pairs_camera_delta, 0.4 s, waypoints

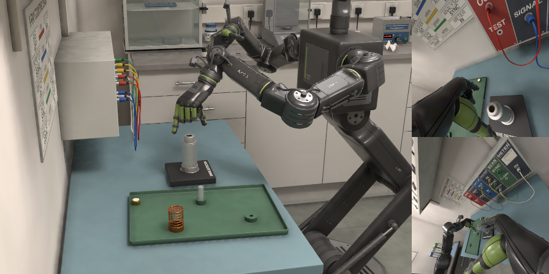R 73 -336 1930, 30 40 -87, -92 36 -16, 96, tips 15 -12 123, 21 106 124, 4 106 125, -13 107 122, -28 104 102. L -51 -33 1619, -1 94 35, 77 -22 60, 70, tips 15 12 123, 15 -102 125, 6 -44 76, -10 -40 66, -21 -39 59. Base. Camera 1519, 0 -93 -36

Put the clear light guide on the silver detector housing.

R: position x=+0 y=+0 z=+0 rotation rx=+0.0 ry=+0.0 rz=+0.1 | L: position x=+2 y=-1 z=-5 rotation rx=+0.5 ry=-0.1 rz=+0.4 grip=-14 thumb thumb_x=+0 thumb_y=-17 thumb_z=+1 index index_x=+0 index_y=+11 index_z=+0 middle middle_x=+0 middle_y=+0 middle_z=-1 ring ring_x=+0 ring_y=+0 ring_z=+0 little little_x=+0 little_y=+0 little_z=+0 | base forward=+0 left=+0 turn_left=+0.0
